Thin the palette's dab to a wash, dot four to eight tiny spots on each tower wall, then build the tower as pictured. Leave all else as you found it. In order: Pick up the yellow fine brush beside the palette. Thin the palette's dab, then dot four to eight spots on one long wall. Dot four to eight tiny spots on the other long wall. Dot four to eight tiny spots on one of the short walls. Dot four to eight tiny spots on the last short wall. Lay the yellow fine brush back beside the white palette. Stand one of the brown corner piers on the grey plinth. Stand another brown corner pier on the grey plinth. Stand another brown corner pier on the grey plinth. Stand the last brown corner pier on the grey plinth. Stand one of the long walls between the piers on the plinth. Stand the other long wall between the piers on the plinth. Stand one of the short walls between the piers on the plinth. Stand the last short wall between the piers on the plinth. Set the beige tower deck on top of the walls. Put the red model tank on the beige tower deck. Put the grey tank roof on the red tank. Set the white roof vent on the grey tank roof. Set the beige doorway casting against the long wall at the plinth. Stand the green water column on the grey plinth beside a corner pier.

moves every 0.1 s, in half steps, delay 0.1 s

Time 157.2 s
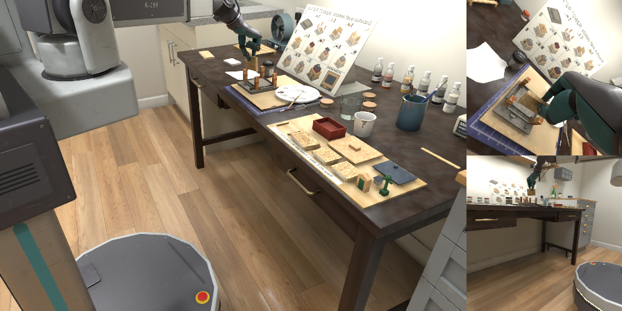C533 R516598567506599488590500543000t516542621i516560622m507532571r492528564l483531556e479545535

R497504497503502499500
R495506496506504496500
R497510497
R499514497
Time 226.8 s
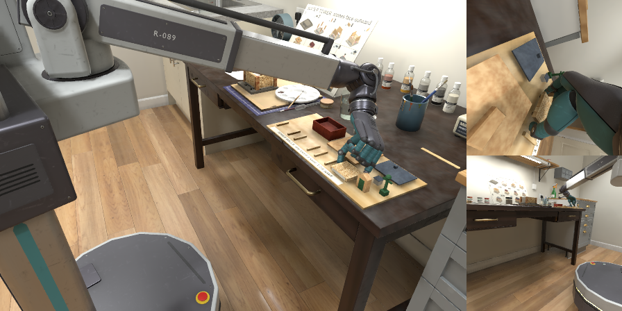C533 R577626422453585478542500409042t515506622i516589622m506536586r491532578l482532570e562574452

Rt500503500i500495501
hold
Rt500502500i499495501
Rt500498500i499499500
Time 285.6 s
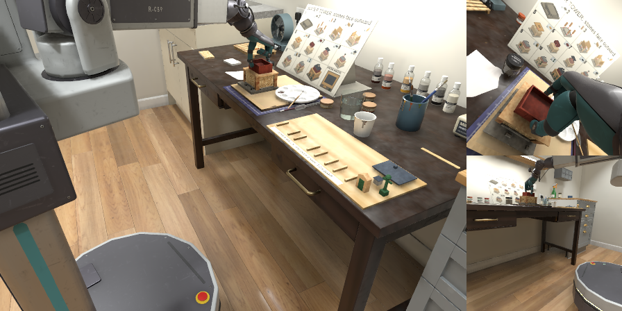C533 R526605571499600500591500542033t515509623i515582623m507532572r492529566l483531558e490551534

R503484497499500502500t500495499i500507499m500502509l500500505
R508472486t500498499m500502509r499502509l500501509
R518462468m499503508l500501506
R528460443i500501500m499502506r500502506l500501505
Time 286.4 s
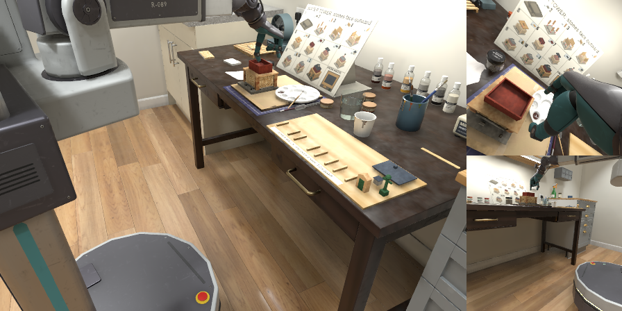C533 R535594554499600500591501542043t515505622i515590622m506536586r492531577l482532567e496542519

R562514378m500500501l500500502
R563518377l500500501
R563518377
R560518378
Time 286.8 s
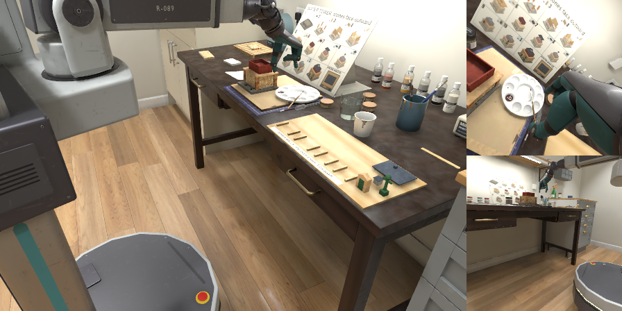C533 R548597529499600500590501543043t515505622i515590622m506536587r492531578l482532570e506544497

R560516378
R562516378499500497500
R562518378
R561518380
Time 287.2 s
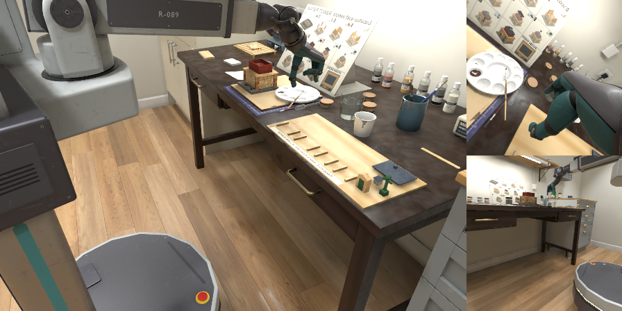C533 R560600503499600500590501543043t515505622i515590622m506536587r492531578l482532570e515546476

R562518378
R562518378
R562518378
R561518380
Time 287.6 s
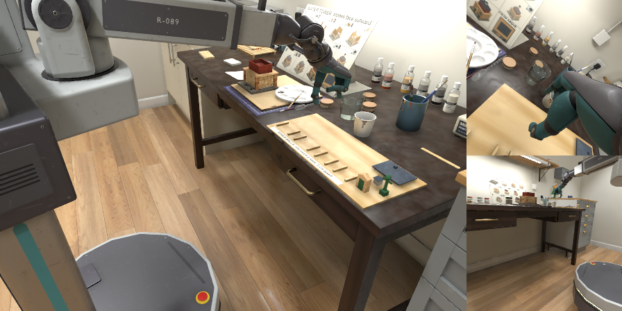C533 R573604477499600500590500543043t515505622i515590622m506536587r492531578l482532570e526550455

R559520379
R559522379
R561524380
R561526380
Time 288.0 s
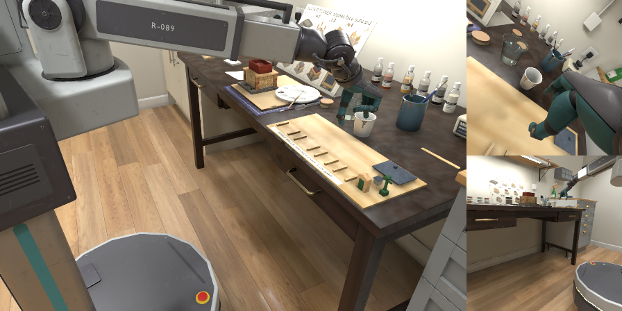C533 R586608452499600500590500543043t515505622i515590622m506536587r492531578l482532570e538553434

R557526385
R551526400
R540524419
R527520446
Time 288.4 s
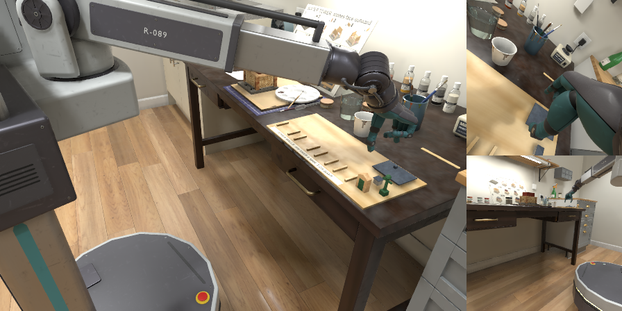C533 R598614428499600500590500543043t515505622i515590622m506536587r492531578l482532570e550558414

R517514470
R506508490
hold
R502500501
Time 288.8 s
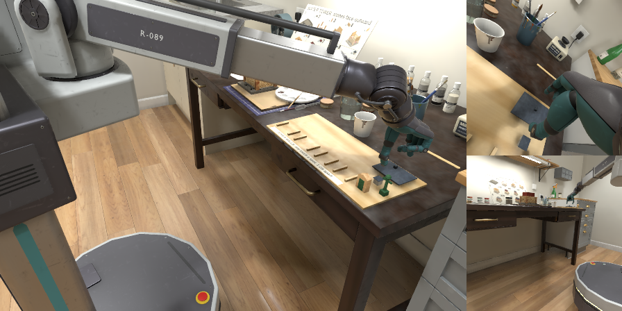C533 R602617420500600500590500543043t515505622i515590622m506536587r492531578l482532570e554561407

hold
R501500503
hold
hold
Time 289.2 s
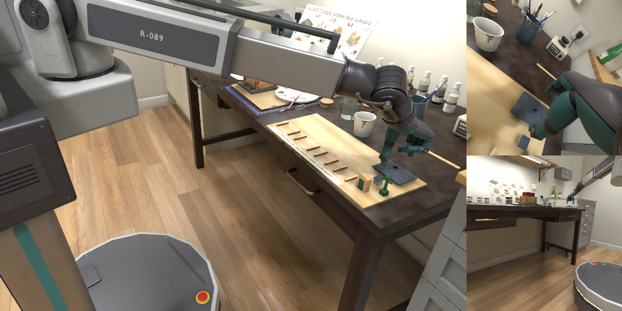C533 R602617420500600500590500543043t515505622i515590622m506536587r492531578l482532570e554561407

hold
hold
hold
R498500504
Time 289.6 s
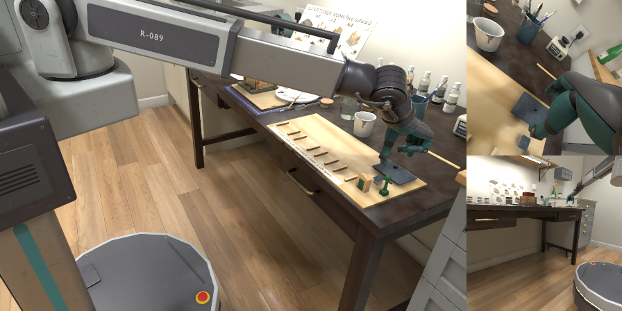C533 R602617420500600500590500543043t515505622i515590622m506536587r492531578l482532570e554561407

hold
hold
hold
R501508503
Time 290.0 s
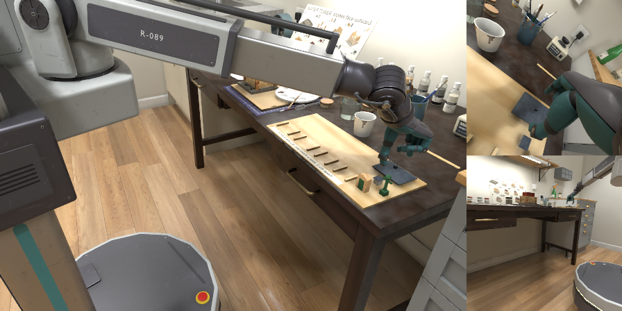C533 R602617420500600500590500543043t515505622i515590622m506536587r492531578l482532570e554561408

R501516503500502500500
R502526501502502501500
R502532501
R502534501
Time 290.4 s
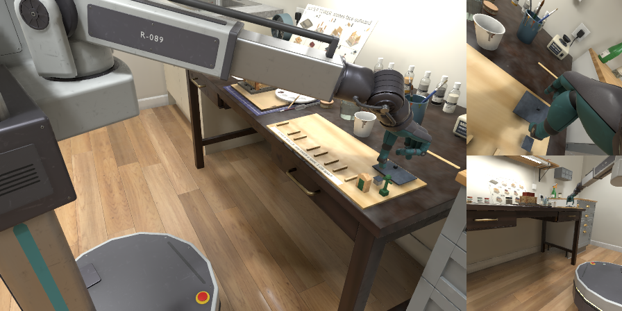C533 R602620420499600500591500542043t515505622i515590622m506536587r492531578l482532570e554564408

R501532503
R501522503
R499512502
R500506500
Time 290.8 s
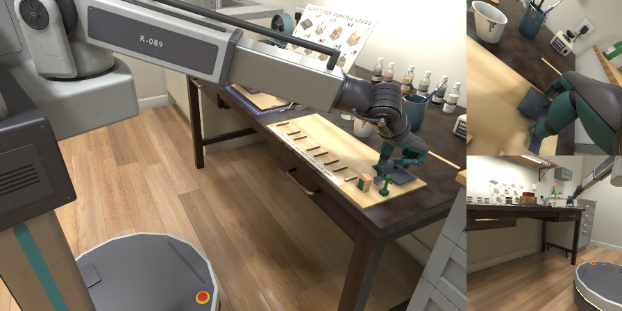C533 R602626420499600501591500542043t515505622i515590622m506536587r492531578l482532570e554569407

hold
hold
Rt500499499
R501502503500500500500t500500499i500498500
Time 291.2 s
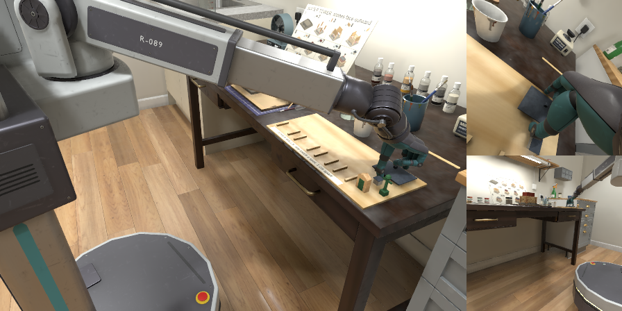C533 R602627420499600501591501542043t515505622i515590622m506536587r492531578l482532570e555570407

Rt500503500i500495501
Rt500507500
Ri500495501
Rt500503500i500496500
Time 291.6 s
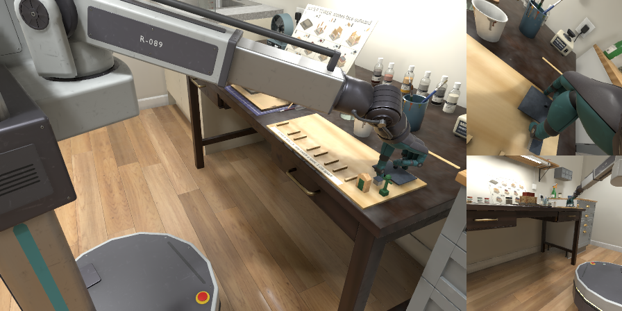C533 R602627420499600501591501542040t515506622i515586623m506536587r492531578l482532570e555570408

Rt500501500
Rt500499500i500501500
R500502500t500502500i500496500m500500499r500500498l501500499
Ri500494500m500498496r500499496l501499497
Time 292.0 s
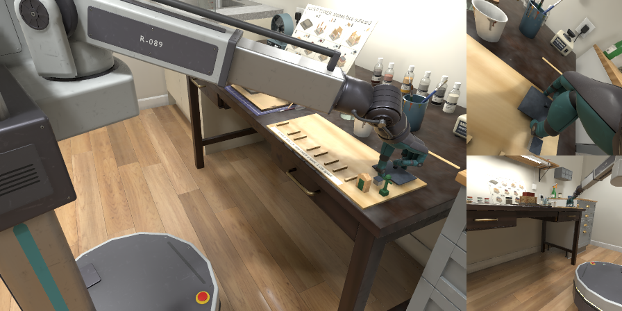C533 R602627420499600501591501542035t515509622i515583623m506536587r492531578l482532570e555570408

Rt500504500i500492500l501499496
R501502503t500505500i500493500m500498496r500499496l501499496
R500496504i500493500m500498496r500499496l501500497
R495490511m500499496r500499496l501500497
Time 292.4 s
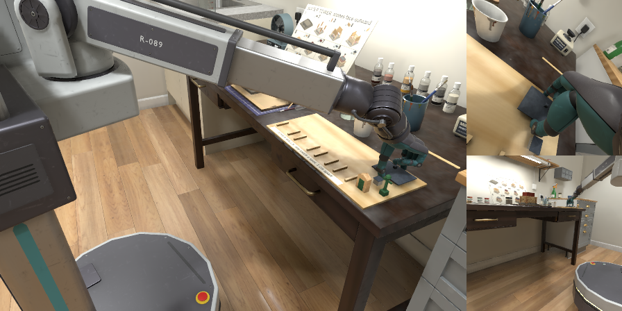C533 R602627420499600501591501542033t515510622i515581623m506534583r492530575l483531566e555570407

R488482528m500499497r500499496
R477476549t500504499i501495500m500500498r500500497
R464472576t500503499i501496500m500501500r500500499l500500501
R453472597t499502499m500501501r500500501l500500503
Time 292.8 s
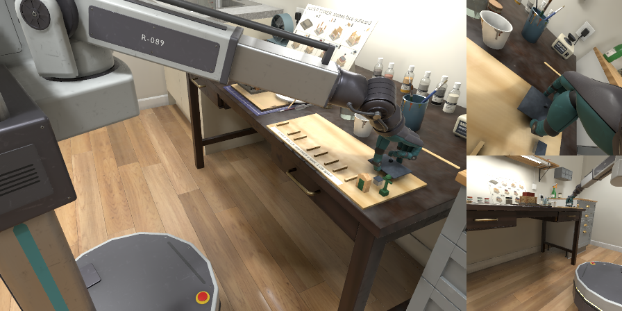C533 R599624425499600501591501542032t515510622i515581623m506533579r492529571l483531563e552567412

R446474614t499501500m500501503
R442476619i500496500r500501502l500501503
R441476621t500502500i500495500m500501502
R440476622i500496500
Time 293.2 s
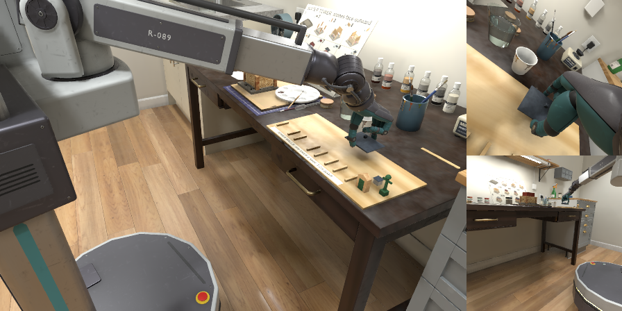C533 R588618447499600500591500542033t515510622i515582623m506534581r492530573l483531565e540562431

R443476621
R443476621t500502499i500497500m500500501l500500502
R442476623r499500500
R441476621t500501500m500500502r499500501
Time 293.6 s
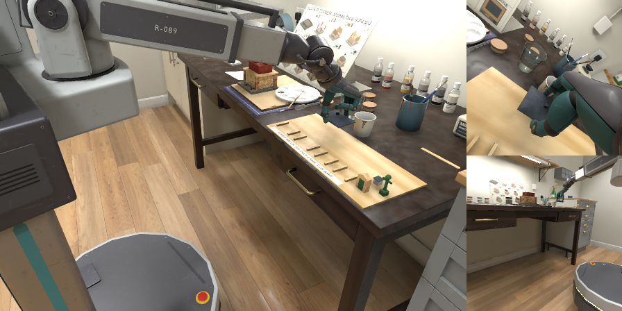C533 R575613473499600500591500542033t515510622i515582623m506535582r492531574l482532566e528557452

R441476621t500503500i500495500m500500501
R441478621502498501500t500505500i500493501m500500499r500500498l501500499
R443478621i500494500m500499497r500499496l501500498
R443476621t500504499i500495500
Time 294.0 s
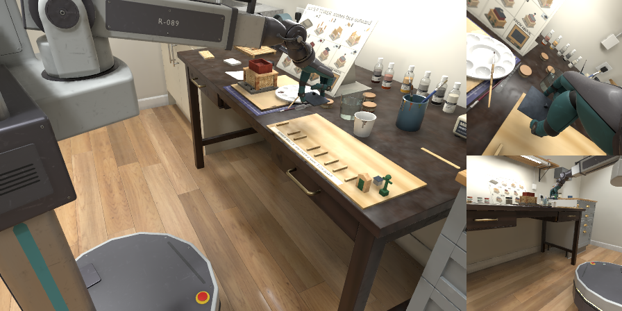C533 R563608498500600500591500542033t515510622i515581623m506535583r491531575l482531567e517553472

R443476621t500506499i500494500m500499497l501500499
R441478621r500500497l501500499
R443476619500498500500i501493500m500500498r500500497l501500498
R443476621i501492500m500500498r500500497
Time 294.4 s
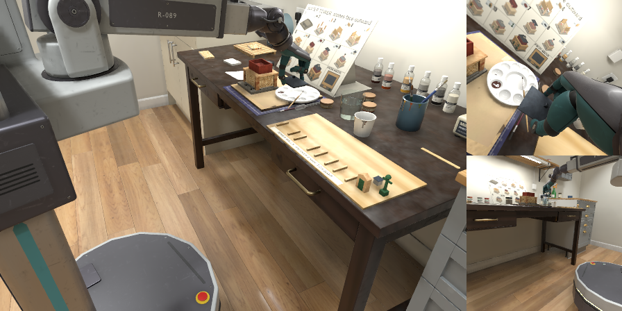C533 R550603523500600500591500542032t515511622i515582623m507534580r492530572l482531565e507549493

R443478621
R441482621r500500498
R442486617m500500499
R448492608
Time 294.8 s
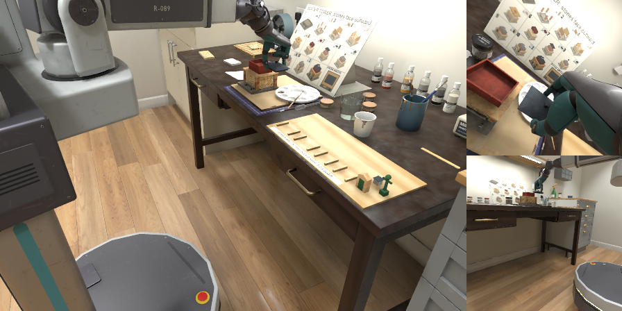C533 R537598549500600500591500542032t515511622i515582623m507534578r492530570l482531563e497545515

R458500589l501500500
R470504567
R482508538
R492508518
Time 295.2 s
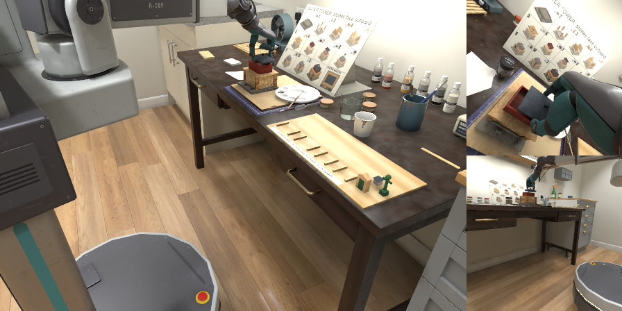C533 R527598568500600500591500542032t515511622i515582623m507534577r492530570l482531563e490545532

hold
R502502501
hold
hold
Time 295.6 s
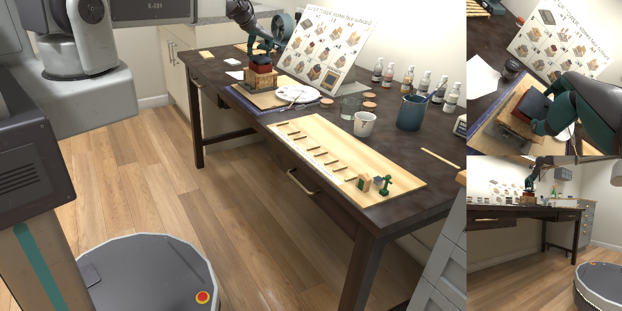C533 R526599571500600500590500543032t515511622i515582623m507534577r492530570l482531562e490546534

hold
hold
hold
R503498497
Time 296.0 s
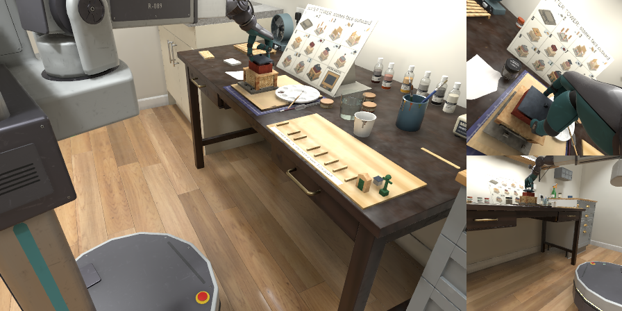C533 R526599571500600500590500543032t515511622i515582623m507534577r492530570l482531562e490546534

hold
R502500496
hold
R503500499
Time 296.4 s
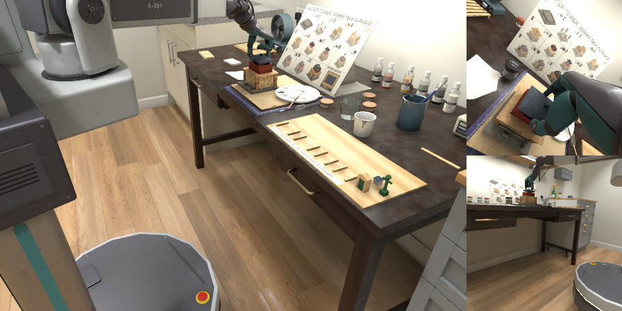C533 R526599570500600500590500543032t515511622i515582623m507534577r492530570l482531562e490546533

hold
R502502501
R502504501497500501500
R501508503497500503500
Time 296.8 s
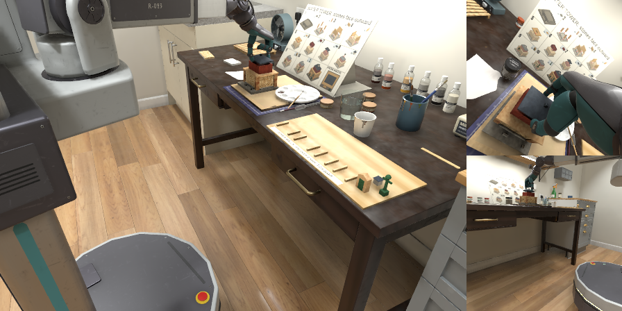C533 R526599570500600500590500543032t515511622i515582623m507534577r492530570l482531562e490546533

R501512503
R500514500
R501510498
R503506499
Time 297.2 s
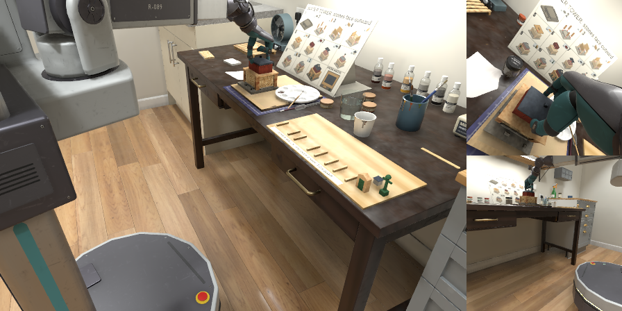C533 R526601571499600498590502543032t515511622i515582623m507534577r492530570l482531562e490548535

hold
R503502499
hold
hold
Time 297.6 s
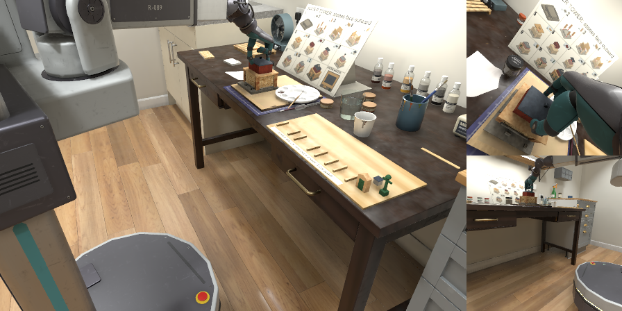C533 R526602571499600499590502543032t515511622i515582623m507534577r492530570l482531562e490548535

Rt500502500i500496500
R503500499t499500500i500499500r500500501l500500501
Rt500499500i500501500r500500501l500500501
Rr500500499l501500500
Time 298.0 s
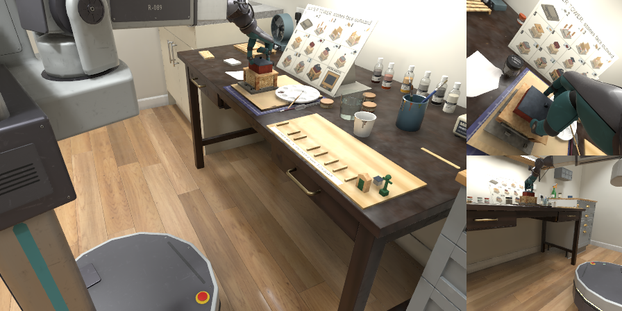C533 R526602571499600499590502543033t515511622i515582623m507534577r492530570l482531563e490548535

Rt500499500i500501500r500500499l500500499
R502498501t500498500i500501500
R502492501t500495500i500505500m500500501l500500501
R503486499t500494499i500506499m500501505r500501503l501500504
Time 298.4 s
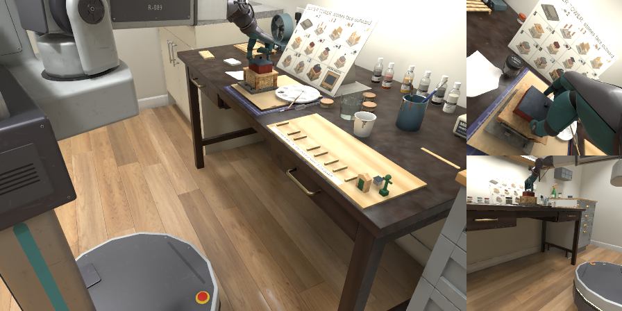C533 R526602571499600498590502543035t515509622i515584623m507534577r492530570l482531562e490548535

R503482499t500497500m500502507l500501506
R503482499m500502507r499501503l500501506
Rr499501503l500501505
Rm500501503r499501503l500501502
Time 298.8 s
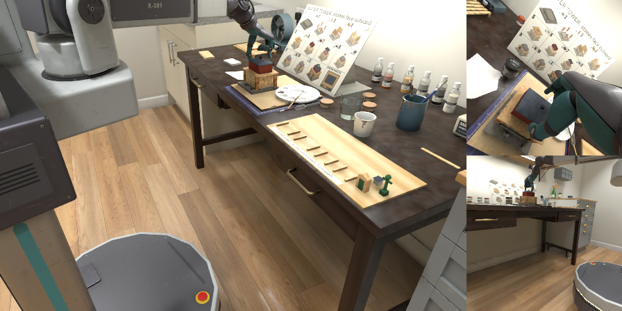C533 R526599571499600499590502543044t515504622i515590622m507535584r492531573l482531567e490545535

Rl501501502
Rr500500502
R503498497500502500500t500501500i500498500
R508496486497504501500t500504500i500495501
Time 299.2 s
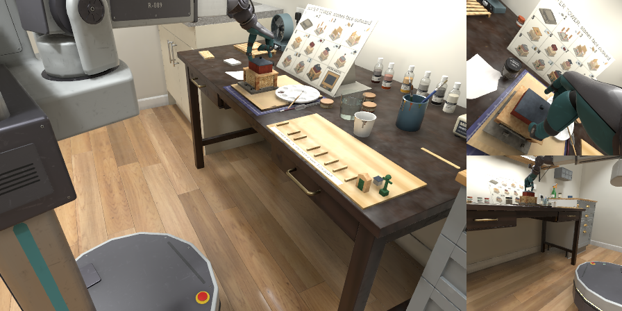C533 R526598571499600499590502543044t515504622i515590622m507536586r491532577l482532570e490545534

R515494469495508502500t500508500i500492501
R525494445493516501500t500510500i500490501
R536494420492522503500t500508500i500489500
R545500397490528504500t500506500i500491500
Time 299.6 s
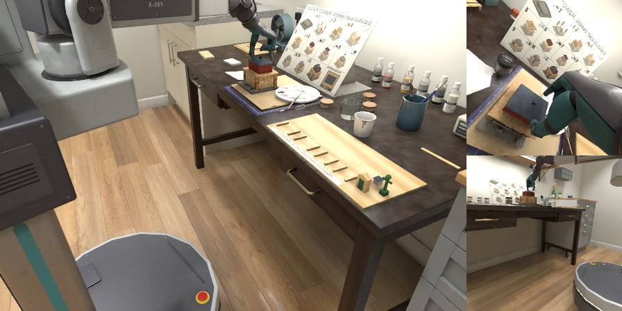C533 R529597564498600496593504537033t515511622i515582623m507536586r491532578l482532570e492544532

R551508383485534505500t500504500i500493500
R554514375482536506500t500505500i500494500
R556518376482534506500t500507500i500495500
R556518376482534506500t500507500
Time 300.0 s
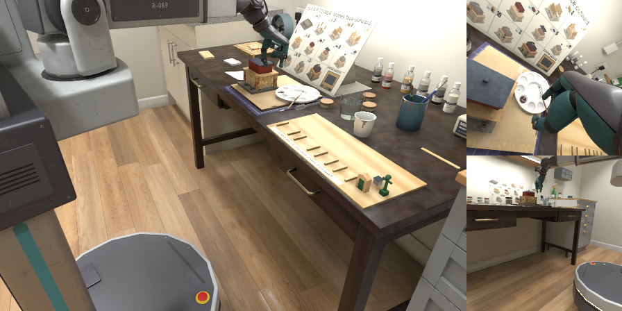C533 R539598541493599488599509514021t515518622i515572623m507536586r491532578l482532570e500543520

R556520376482534506500t500501499i500494499
R557520374483536504500t501510497i502486498m500499497r500499497l501500498
R556520376485536505500t500503500i500501500m499500500r500499500l500500501
R556520376482534506500
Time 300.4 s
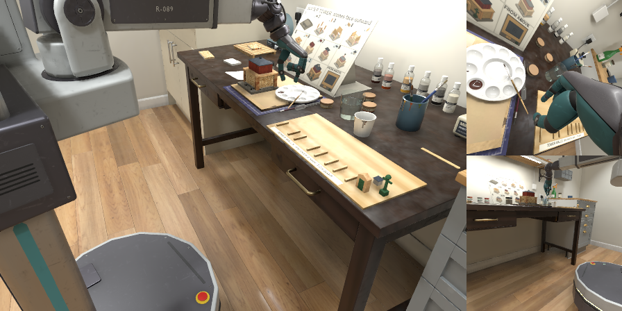C533 R550602515485597480598513488010t516525621i516563622m507536586r491531578l482532570e512546507

R557520374482534506500t499498501r500500501
R557520374483534504500m500500501
R557520374483534504500
R557522374482536506500
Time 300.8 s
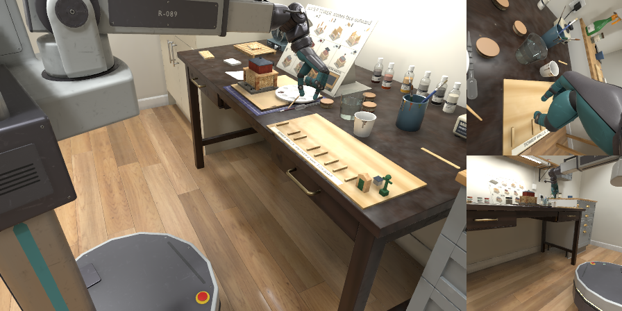C533 R561606489475594475592514463011t515527622i515568623m506536586r491531578l481532570e526550494

R557522374482536506500
R557520374482536506500
R555520373483534504500
R557522374483534504500
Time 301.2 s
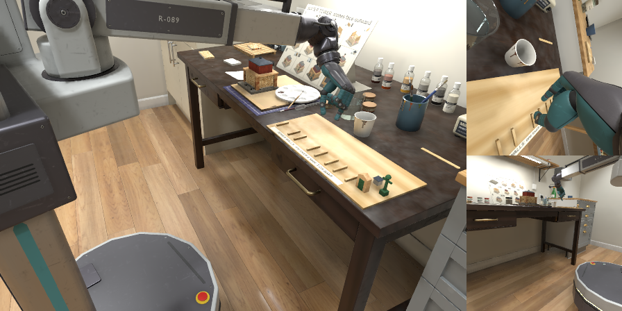C533 R573610462465589472578512439011t515526622i515568623m506536587r491531578l481532570e544556480

R557522374482534506500
R557520374484534506500
R557520374485534505500
R552518387485530505500
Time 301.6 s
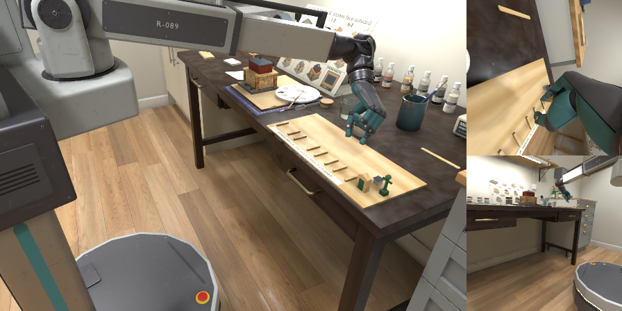C533 R584614436454585473560507421011t515526622i515568623m506536587r491531578l481532570e563562463

R542516405486526503500
R530512433490518502500
R520508458493510501500
R508504480496506500500
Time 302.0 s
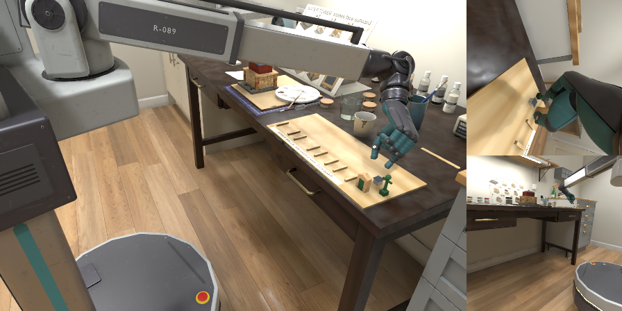C533 R592617416447582476544502410011t515526622i515568623m506536587r491531578l481532570e579568448

R503502493
hold
hold
hold
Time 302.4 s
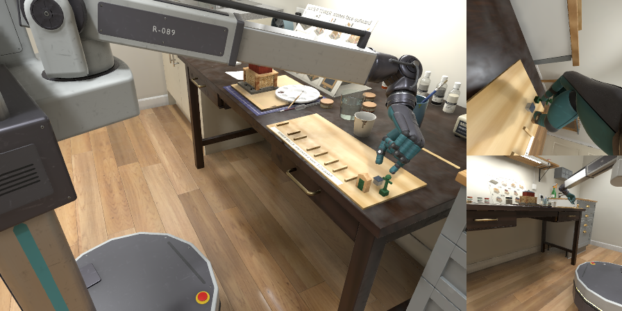C533 R594617413447581476541500409011t515526622i515568623m506536587r491531578l481532570e581569445

hold
hold
R500498504
hold
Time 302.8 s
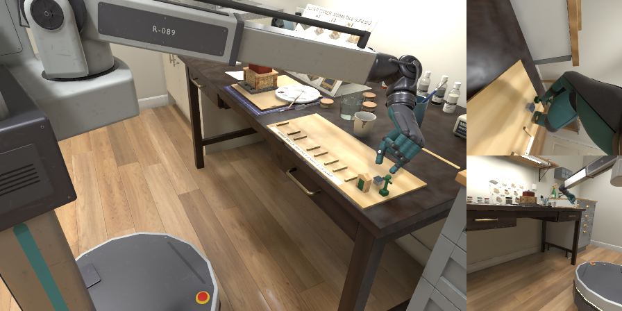C533 R594617413447581476541500409011t515526622i515568623m506536587r491531578l481532570e581569446

hold
hold
R498506499
R494514498500498500500
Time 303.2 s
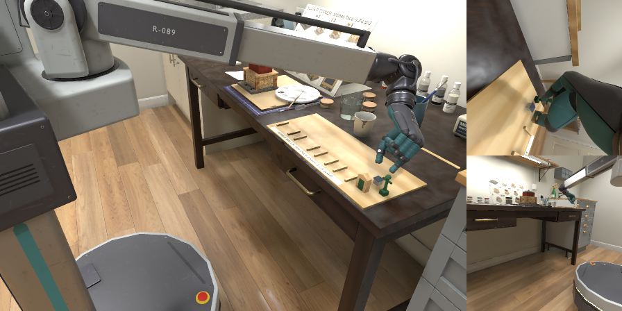C533 R594617413447581476541500409011t515526622i515568623m506536587r491531578l481532570e581569446

R491524496
R489530495500498500500
R489530495500498500500
R489526495
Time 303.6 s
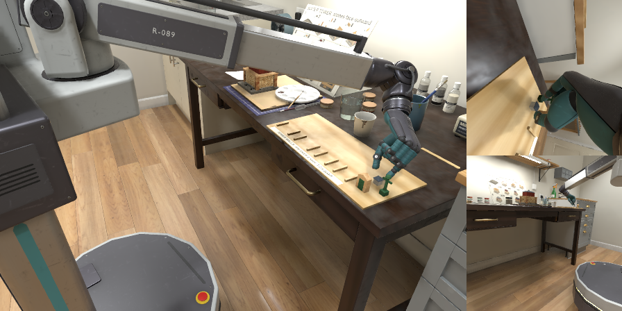C533 R592622413447581475542500409011t515526622i515568623m506536587r491531578l481532570e579573445

R491518496
R493510497
hold
R500502500
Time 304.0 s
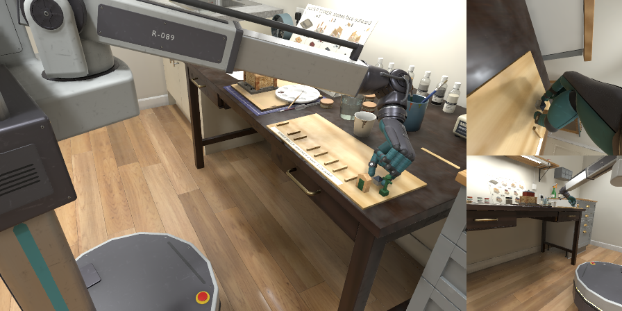C533 R590626411447581475543500410011t515526622i515568623m506536587r491531578l481532570e577576444

hold
hold
Rt500502500i500497500
Rt500505500i501494499
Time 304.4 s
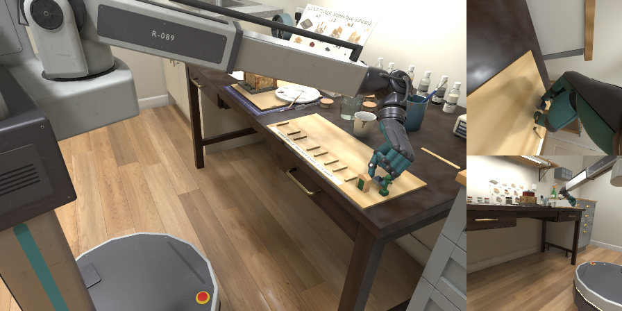C533 R590626411447581475543500410011t515526622i515568623m506536587r491531578l481532570e577577444

Rt500505500
Rt500505500i500497500
Rt500504500i499501500
Rt500504500
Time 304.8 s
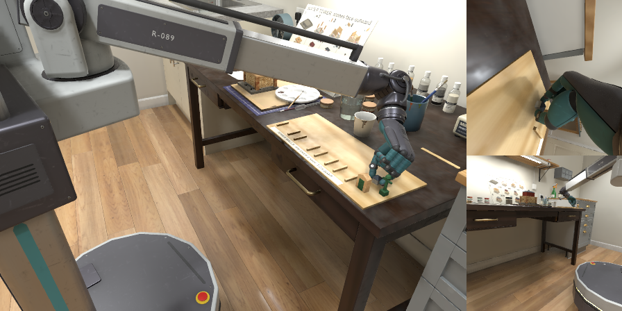C533 R590626411447581475543500410003t515531622i516563622m506536587r491531578l481532570e577577444

Ri500498500
Rt500502499
Rt500504498i501494499m500499497r500499497l501500498
Ri500496499m501498496r500499496l502500497
